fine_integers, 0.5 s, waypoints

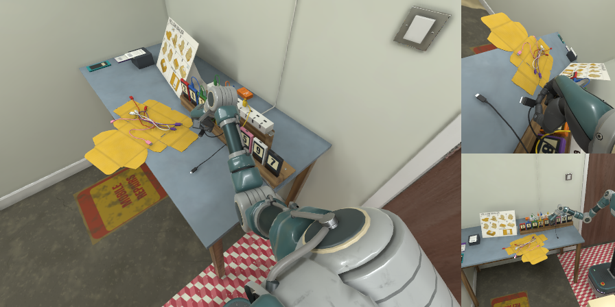R 628 -344 944, 3 -13 -99, 97 24 0, 0, tips 14 38 107, 19 50 108, 7 44 68, -10 41 61, -21 40 55. Base. Head -39 50. Camera 113 -52 1509, 49 -40 -77, -63 -77 0
62824,-34374,94396,18733,23854,-1221,0,1427,3751,10674,1936,5016,10796,682,4417,6848,-951,4107,6102,-2119,3965,5512,0,0,0,-6875,8777

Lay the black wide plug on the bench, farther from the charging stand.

63634,-25951,83912,20247,26439,2616,0,1769,4418,10303,1986,4510,10412,679,4424,6848,-956,4113,6093,-2093,3968,5500,11,1,0,-6883,8778
